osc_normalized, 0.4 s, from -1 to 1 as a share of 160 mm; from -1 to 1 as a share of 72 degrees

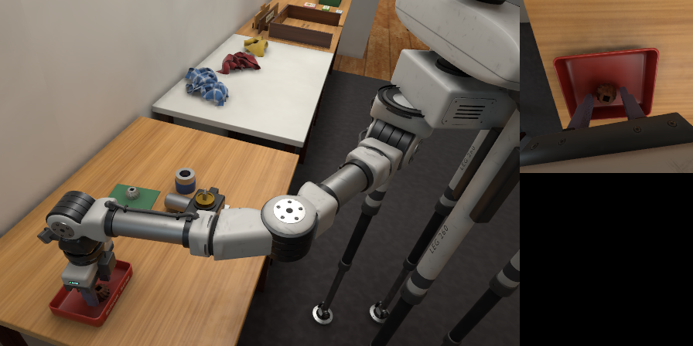R 879 167 30, 0 -1 -100, -19 -98 1, 48. Base. Camera 661 617 718, -16 -76 -63, -99 12 10

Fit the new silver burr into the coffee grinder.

[-0.015, -0.192, 0.398, 0.000, 0.000, 0.000, 0.13, 0.000, 0.000, 0.000]
